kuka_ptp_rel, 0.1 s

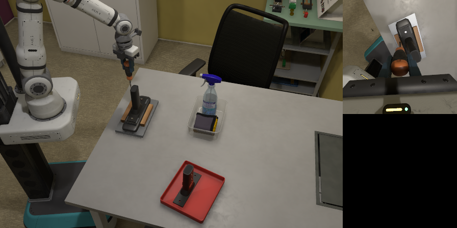R joints -19 8 125 0 46 -34, 427 126 268, 0 0 -100, 80 -60 0, 31. Torso joints 508. Base. Camera 551 -1079 1199, 4 69 -72, 100 -7 -1

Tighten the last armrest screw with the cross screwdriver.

PTP_REL {A1 0.42, A2 2.10, A3 -1.73, A4 0.00, A5 -0.33, A6 -11.60}
GRIP(21.6)
